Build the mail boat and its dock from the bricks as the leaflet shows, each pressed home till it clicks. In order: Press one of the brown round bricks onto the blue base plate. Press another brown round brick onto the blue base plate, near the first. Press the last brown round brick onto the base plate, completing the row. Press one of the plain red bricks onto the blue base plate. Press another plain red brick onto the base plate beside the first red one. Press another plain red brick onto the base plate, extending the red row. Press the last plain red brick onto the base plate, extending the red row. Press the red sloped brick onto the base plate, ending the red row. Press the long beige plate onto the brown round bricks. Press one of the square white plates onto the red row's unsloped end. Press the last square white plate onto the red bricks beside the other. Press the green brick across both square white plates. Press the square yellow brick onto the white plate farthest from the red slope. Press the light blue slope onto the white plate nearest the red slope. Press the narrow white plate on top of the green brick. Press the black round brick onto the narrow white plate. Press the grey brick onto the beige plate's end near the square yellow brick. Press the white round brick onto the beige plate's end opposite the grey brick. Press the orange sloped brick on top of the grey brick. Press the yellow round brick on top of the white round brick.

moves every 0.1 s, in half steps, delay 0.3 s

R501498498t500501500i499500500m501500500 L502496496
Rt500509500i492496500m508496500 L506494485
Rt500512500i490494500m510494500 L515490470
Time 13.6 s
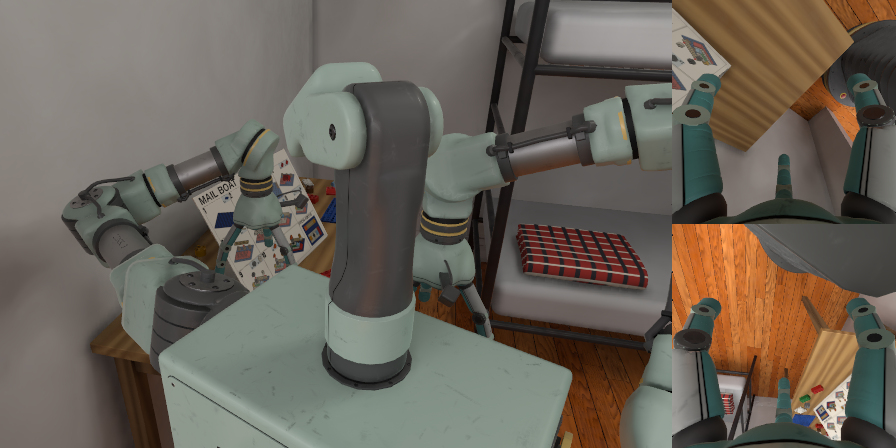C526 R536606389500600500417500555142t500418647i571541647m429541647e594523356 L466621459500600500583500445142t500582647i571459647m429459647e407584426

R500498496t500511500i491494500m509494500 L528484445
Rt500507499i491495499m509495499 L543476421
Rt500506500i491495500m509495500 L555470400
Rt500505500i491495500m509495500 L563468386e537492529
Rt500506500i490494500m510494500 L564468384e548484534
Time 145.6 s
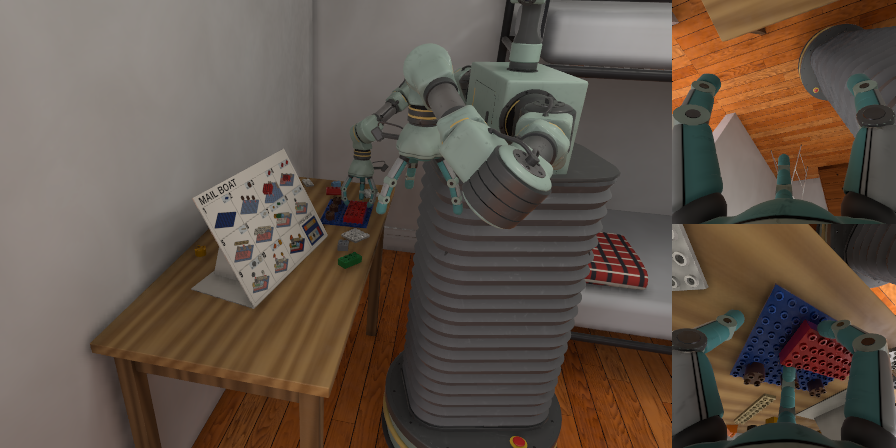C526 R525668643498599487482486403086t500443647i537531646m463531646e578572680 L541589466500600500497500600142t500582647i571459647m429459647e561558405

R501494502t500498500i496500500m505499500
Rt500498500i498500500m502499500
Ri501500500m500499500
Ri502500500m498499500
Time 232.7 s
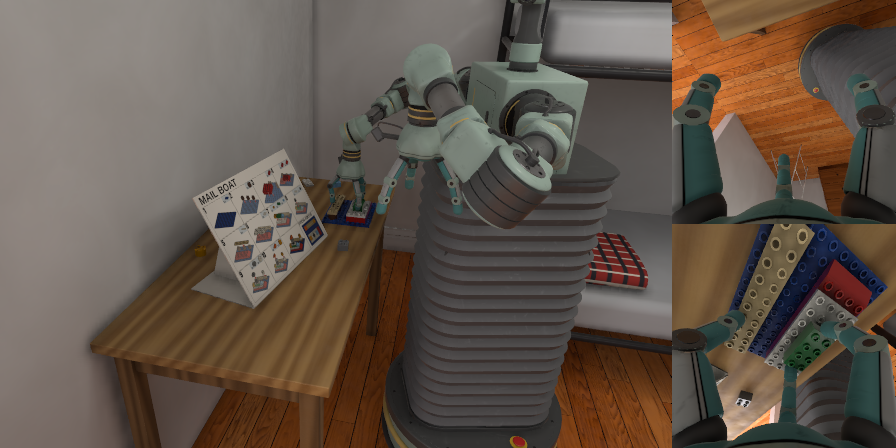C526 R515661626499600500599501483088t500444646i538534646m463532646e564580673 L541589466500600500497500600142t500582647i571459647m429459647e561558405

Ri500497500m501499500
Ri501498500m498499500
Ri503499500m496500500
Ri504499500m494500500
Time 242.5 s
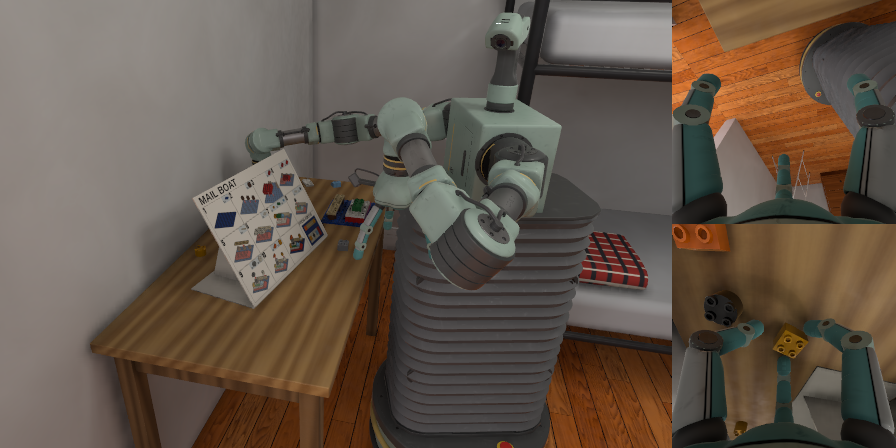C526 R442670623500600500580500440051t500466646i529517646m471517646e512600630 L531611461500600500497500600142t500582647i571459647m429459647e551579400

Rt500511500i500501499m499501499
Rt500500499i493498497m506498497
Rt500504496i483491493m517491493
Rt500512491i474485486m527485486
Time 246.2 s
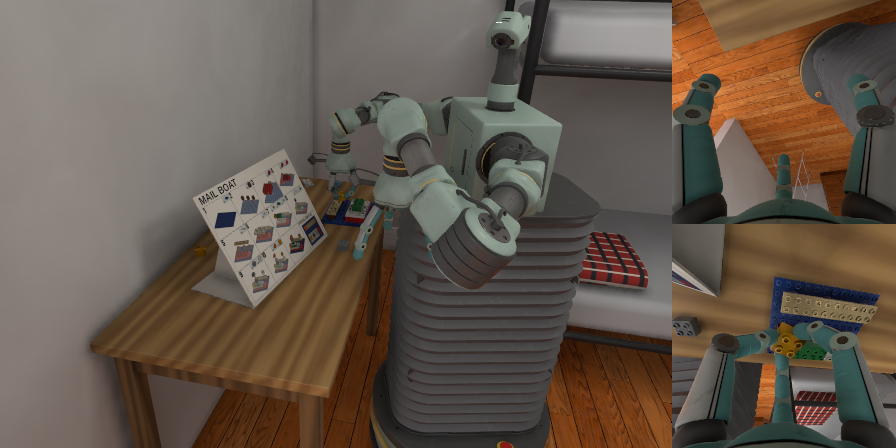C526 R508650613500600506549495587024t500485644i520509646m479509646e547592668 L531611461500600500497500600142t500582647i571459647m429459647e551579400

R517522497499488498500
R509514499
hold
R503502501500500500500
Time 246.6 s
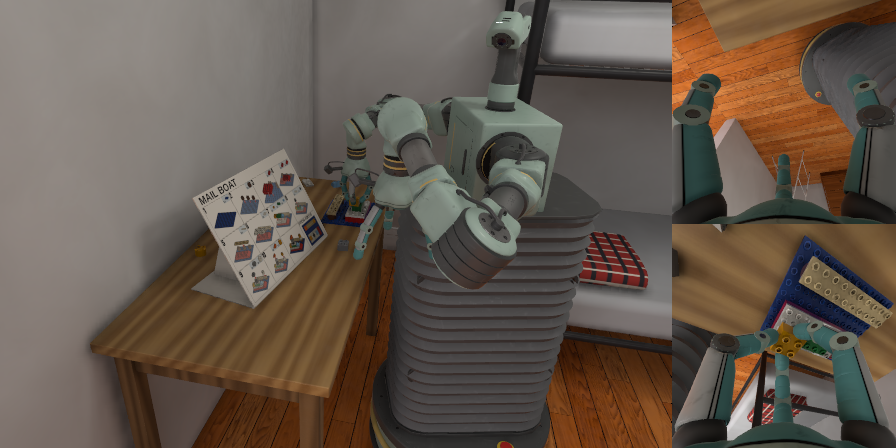C526 R519654611500600507523493597024t500485644i520509646m479509646e551594669 L531611461500600500497500600142t500582647i571459647m429459647e551579400

hold
Rt500513493i467488480m532488480
hold
hold
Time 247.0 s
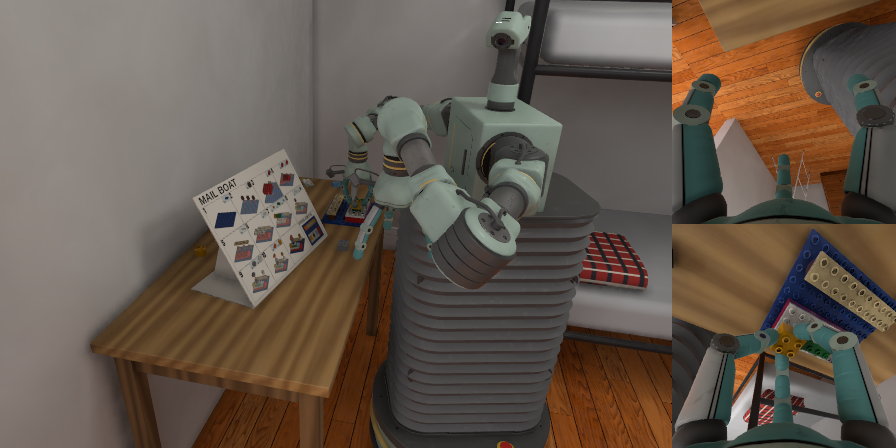C526 R520656611501600506521494598024t500485644i520509646m479509646e552595669 L531611461500600500497500600142t500582647i571459647m429459647e551579400

hold
hold
R500498500
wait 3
R500506500500498500500
R498514501t500512494i467488479m533488480
R498520501498498501500
R499520503498498501500
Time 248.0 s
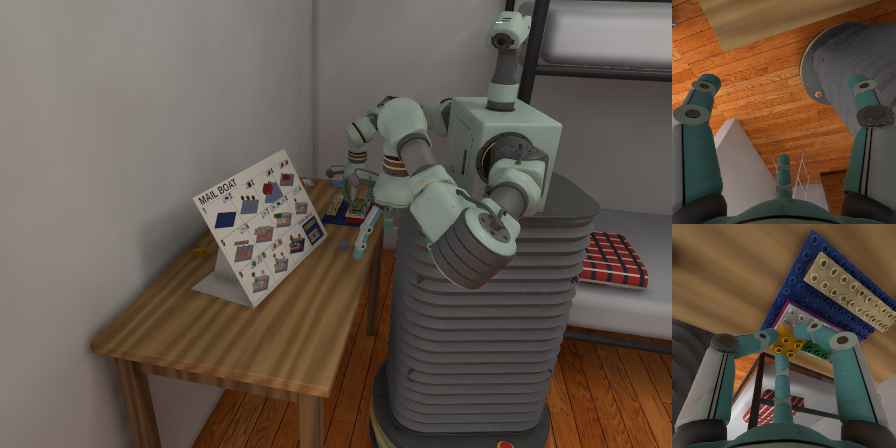C526 R520656611501600507521493597024t500485644i520509646m479509646e552595669 L531611461500600500497500600142t500582647i571459647m429459647e551579400

R500516504
R503512505
R502508503
hold
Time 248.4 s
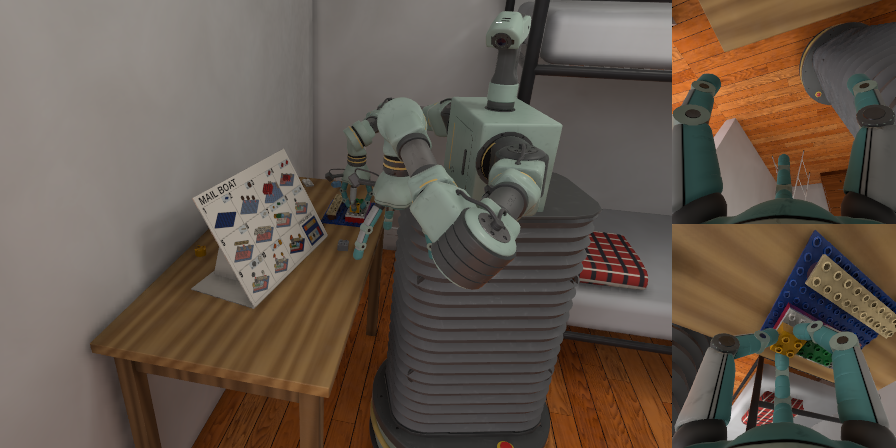C526 R519659611500600506520494598024t500485644i520509646m479509646e552597669 L531611461500600500497500600142t500582647i571459647m429459647e551579400

R503504501
R503504501
hold
hold
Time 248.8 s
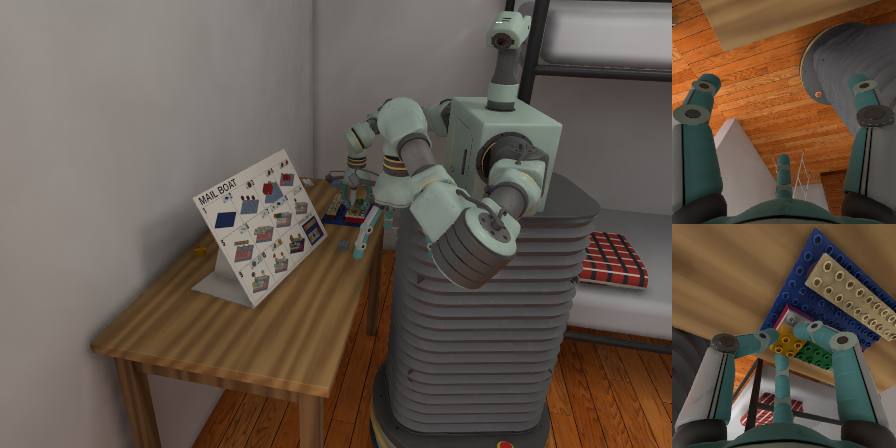C526 R519661612500600506520494598024t500485644i520509646m479509646e553598669 L531611461500600500497500600142t500582647i571459647m429459647e551579400

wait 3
R503498501t500511495m534488479
R505498501
hold
R505500501
hold
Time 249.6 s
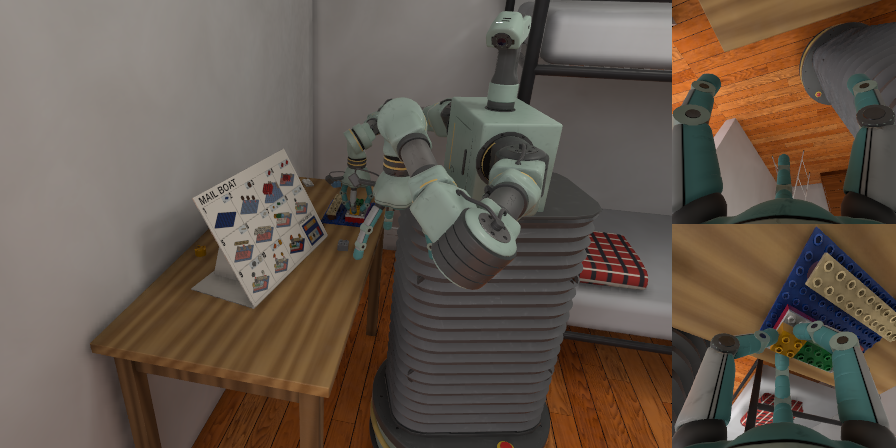C526 R519661612500600506520494598024t500485644i520509646m479509646e553598669 L531611461500600500497500600142t500582647i571459647m429459647e551579400

Ri466489479
hold
hold
R503506501m533489479
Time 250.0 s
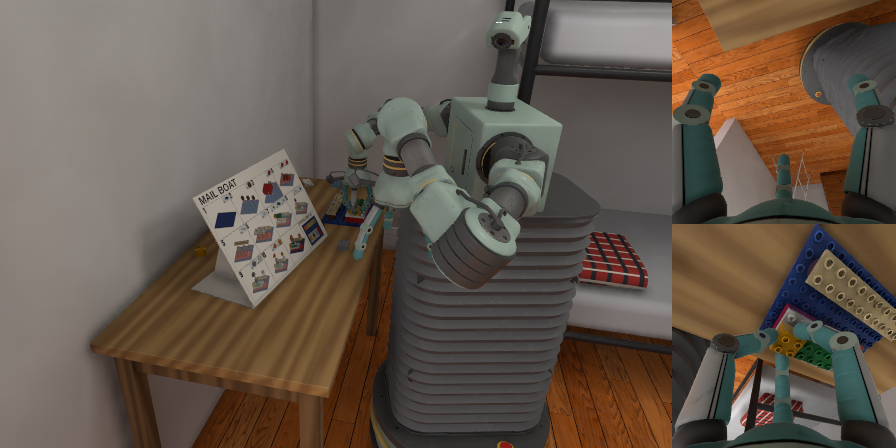C526 R520661612500600506520494598024t500484644i520509646m479509646e554598670 L531611461500600500497500600142t500582647i571459647m429459647e551579400

R504512502
R504516502
R505518504
R504516502
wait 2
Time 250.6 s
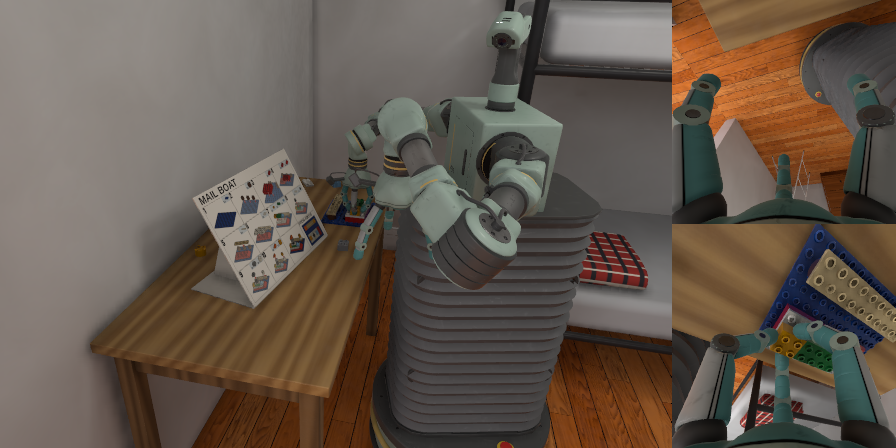C526 R520663612500600506520494598024t500484644i520509646m480509645e554598670 L531611460500600500497500600142t500582647i571459647m429459647e551579400

hold
R504506502t500505498i482493492m518493492
R503500501t500500501i499500500m501500500
R503496501t500499500i501501500m499501500
Rt500498500i502501500m498501500
Rt500497499i502502500m498502500
Rt500489500i506505500m494505500
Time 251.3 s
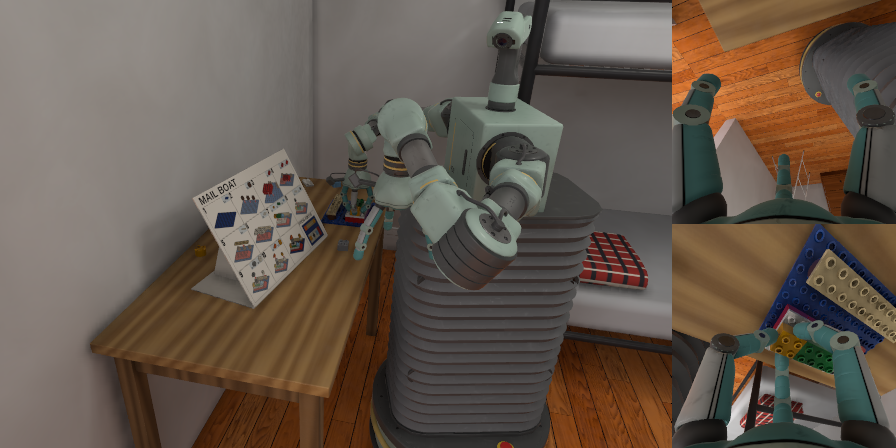C526 R520663612500600506520494598026t500484645i521509646m479509645e554598670 L531611460500600500497500600142t500582647i571459647m429459647e551579400

R502494499t500488501i506507500m493506501
Rt500490502i504505501m496504501
R500490500i501502500
R500490500m501501500
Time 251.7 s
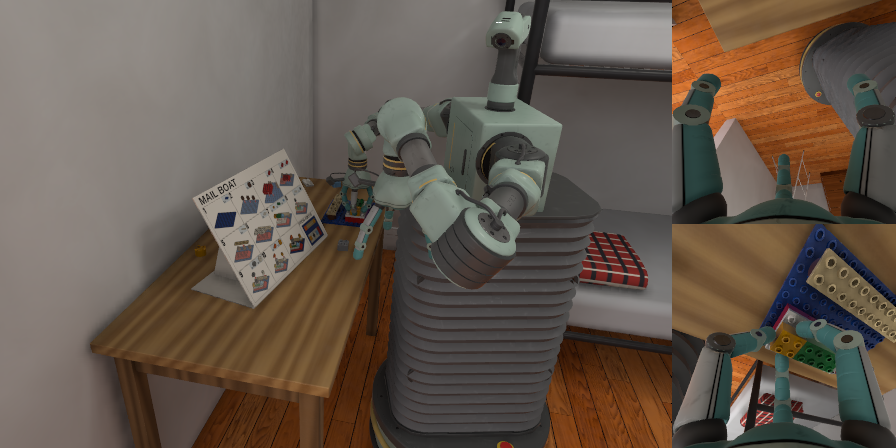C526 R520663612500600506520494598035t500478645i525511646m475511646e554598670 L531611461500600500497500600142t500582647i571459647m429459647e551579400

R500488500t500499500
R503488501t500499500
R503490501i500501500
hold
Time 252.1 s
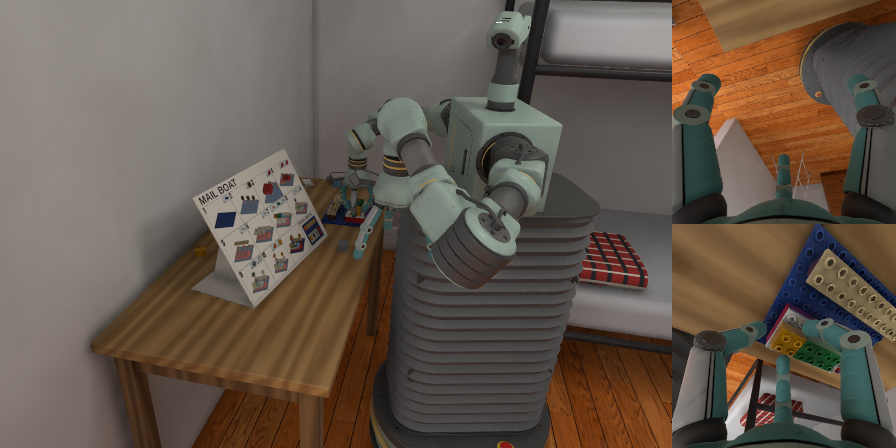C526 R520662612500600506520494598048t500469646i528516646m471515646e554598670 L531611461500600500497500600142t500582647i571459647m429459647e551579400

hold
hold
R500478500500502500500t500498500i502501500m498501500
R500458504500506500500
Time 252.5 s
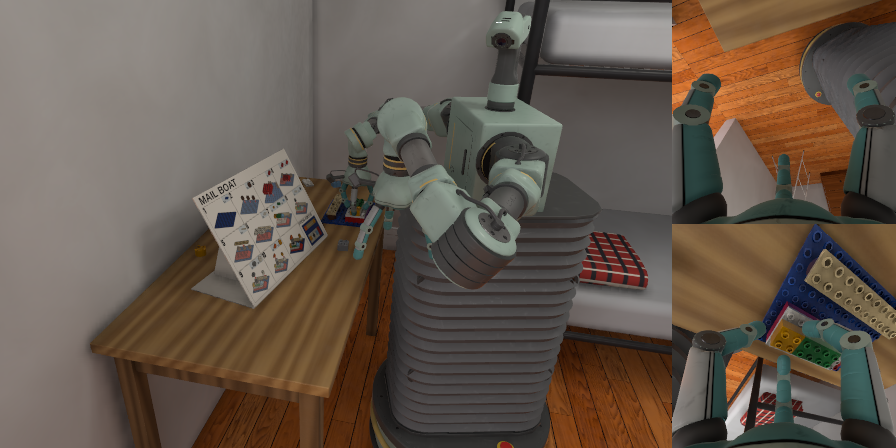C526 R520660612500600506520494598049t500468646i528516646m472516646e554597670 L531611461500600500497500600142t500582647i571459647m429459647e551579400

R495440526500524500500t500498500
R491438555499546503500
R486452578498568504500
R484468594499582505500
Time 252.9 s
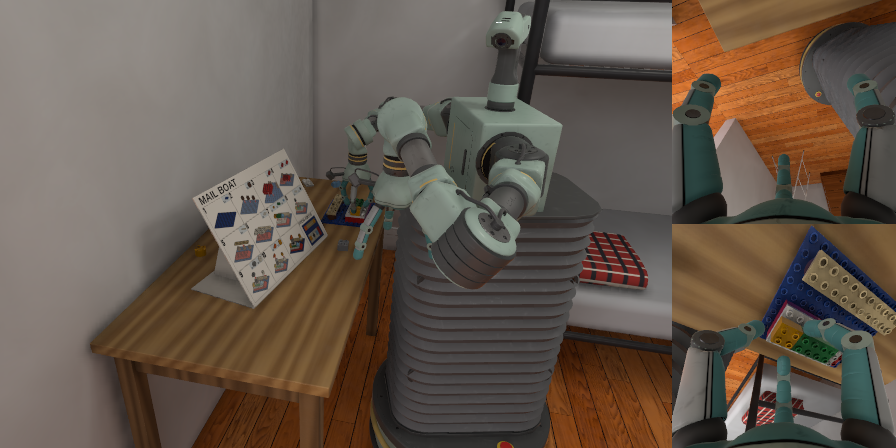C526 R520657612500600506521494598052t500466646i530517646m470517646e554596670 L531611461500600500497500600142t500582647i571459647m429459647e551579400

R482486599498588504500
R480494603499590505500
R480498603499590505500
R481500605500590504500
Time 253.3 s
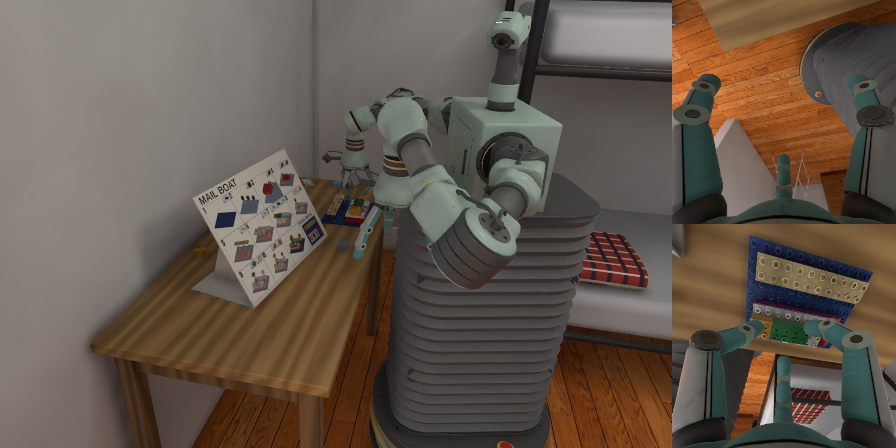C526 R517650624501600505554496584053t500465646i530517646m470517646e561590674 L531611461500600500497500600142t500582647i571459647m429459647e551579400

R481500605499590503500
R481502605499590503500
R481502605499590503500
R482502602500590504500
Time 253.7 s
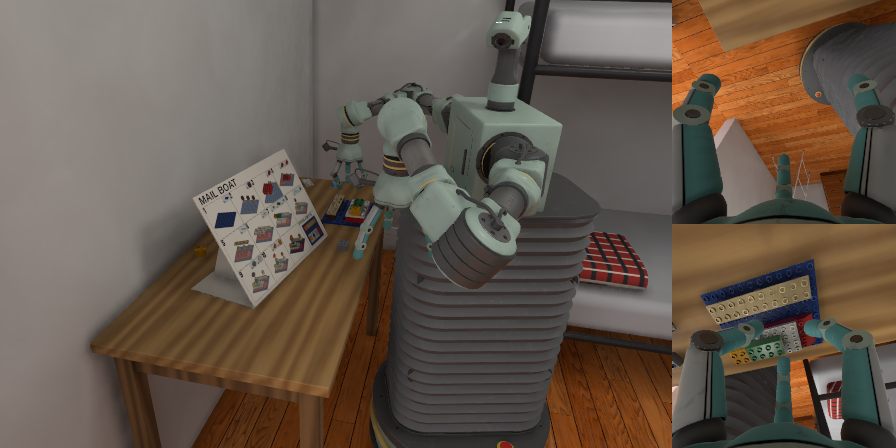C526 R514650640500600504587498549053t500465646i530517646m470517646e571586677 L531611461500600500497500600142t500582647i571459647m429459647e551579400

R483500604500590504500
R482500602499590503500
R482500602499590503500
R480502603499590503500
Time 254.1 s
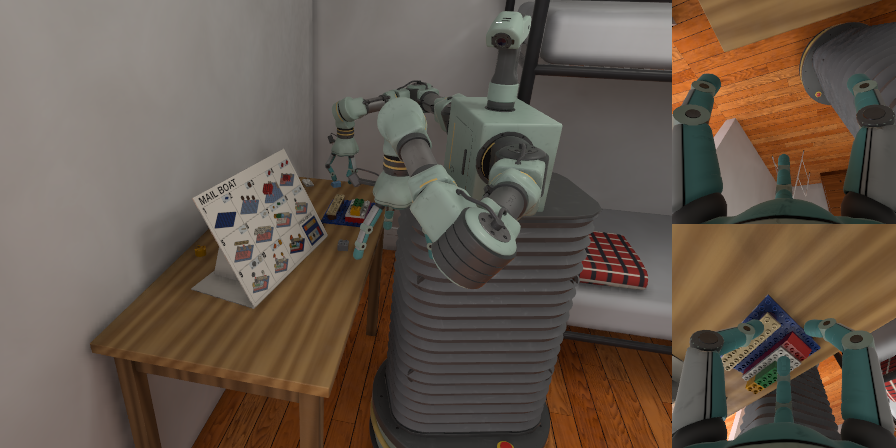C526 R511651657501600503600499501053t500465646i530517646m470517646e576584678 L531611461500600500497500600142t500582647i571459647m429459647e551579400

R480502603499590503500
R480502603499590503500
R482506599499588503500
R483510596499584503500
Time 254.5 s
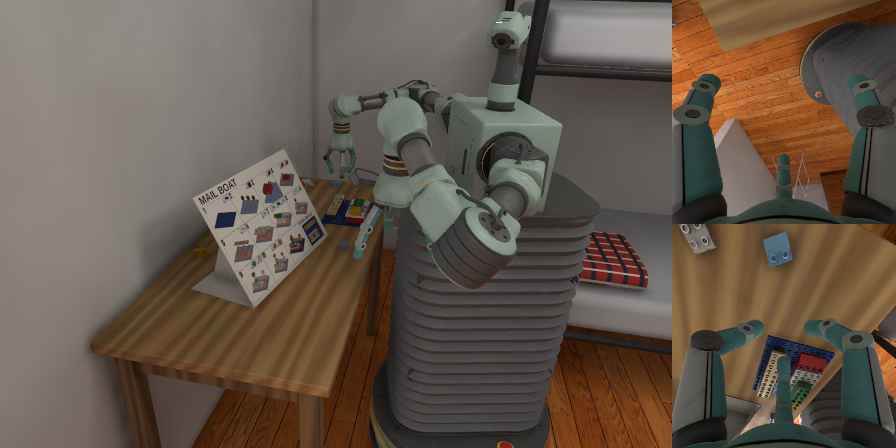C526 R507651673501600501589500454053t500465646i530517646m470517646e577583679 L531611461500600500497500600142t500582647i571459647m429459647e551579400

R487520583500574500500
R489526567500560500500
R493530544500540500500e473510493
R498528527503524501500
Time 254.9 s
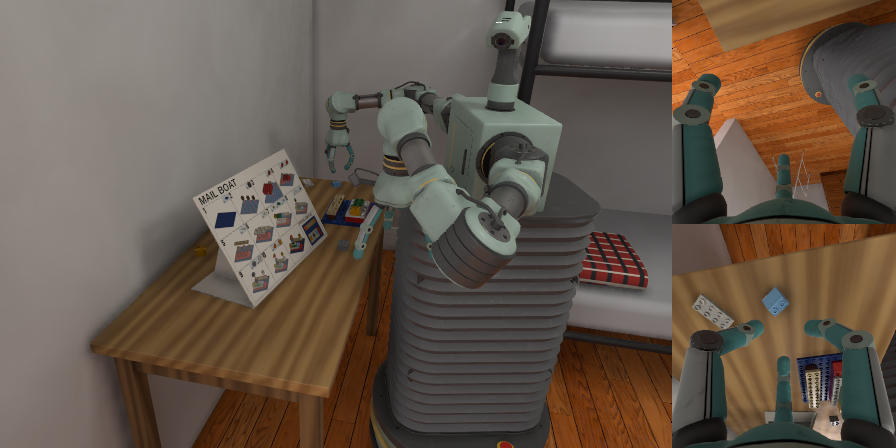C526 R504653689500600500557500418053t500465646i530517646m470517646e574585678 L531611461500600500497500600142t500582647i571459647m429459647e551579400

hold
R500508504
hold
hold
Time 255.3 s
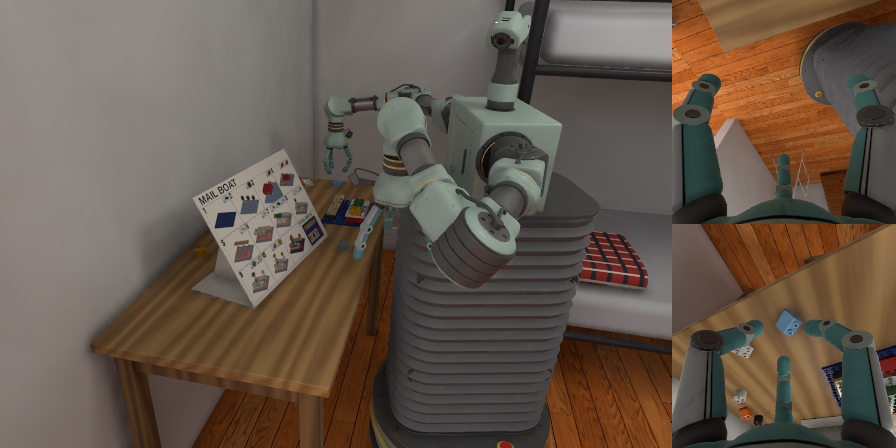C526 R503658696501600500537499407053t500465646i530517646m470517646e570587677 L531611461500600500497500600142t500582647i571459647m429459647e551579400

hold
hold
hold
hold
R502494496
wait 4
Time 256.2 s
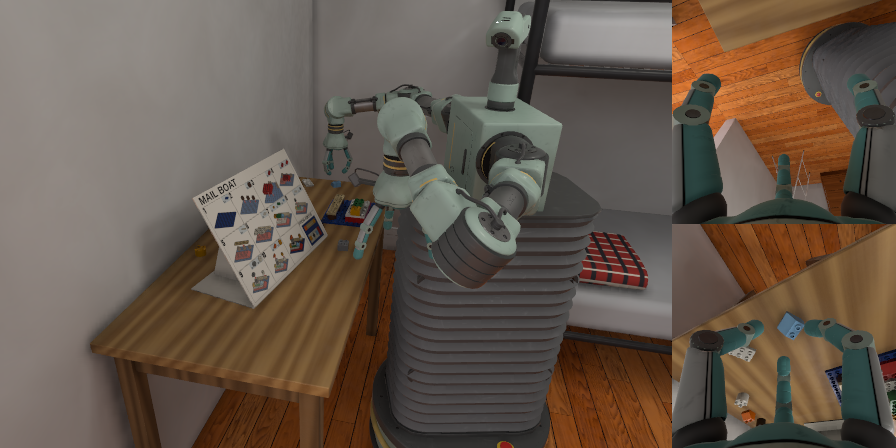C526 R503659696500600501536500407053t500465646i530517646m470517646e569587677 L531611461500600500497500600142t500582647i571459647m429459647e551579400

R501516497498500501500
R502534496498498501500
R502550496
R502552496
R502544499
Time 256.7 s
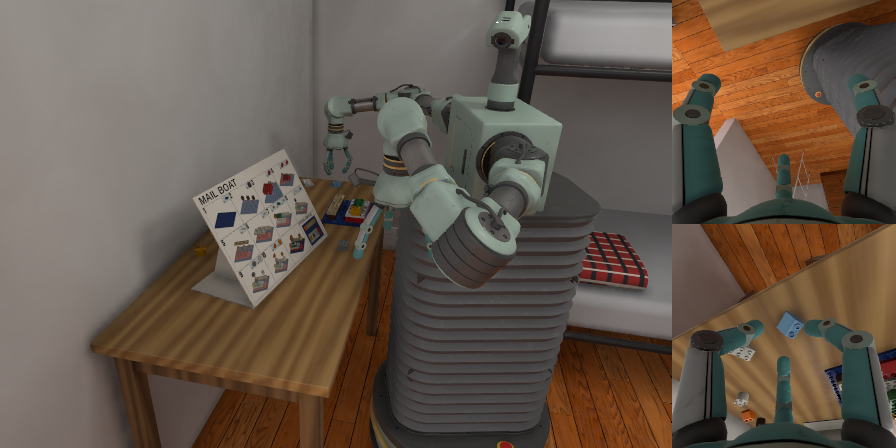C526 R503659696500600500536500407053t500465646i530517646m470517646e569587677 L531611461500600500497500600142t500582647i571459647m429459647e551579400

R502534499
R502520499
hold
hold
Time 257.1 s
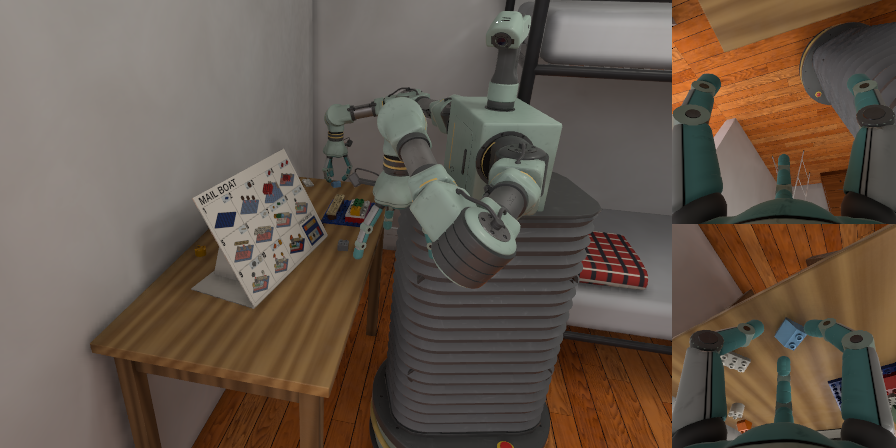C526 R503667696500600500537500407053t500465646i530517646m470517646e568590676 L531611461500600500497500600142t500582647i571459647m429459647e551579400

Rt500504500i497498500m503498500
Rt500512500i490494500m510495500
Rt500512500m510495500
Rt500510500i490494500m510495500
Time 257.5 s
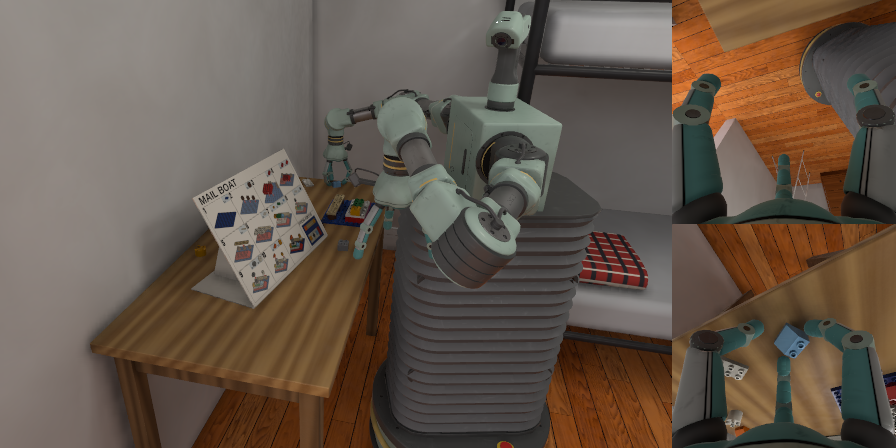C526 R503670696500600500537500407053t500465646i530517646m470517646e567591676 L531611461500600500497500600142t500582647i571459647m429459647e551579400

Rt500505498i493496497m507496497
Rt500510495i484492492m516491492
Rt500516491i475487485m525487485
Rt500514492i474488485m526488485
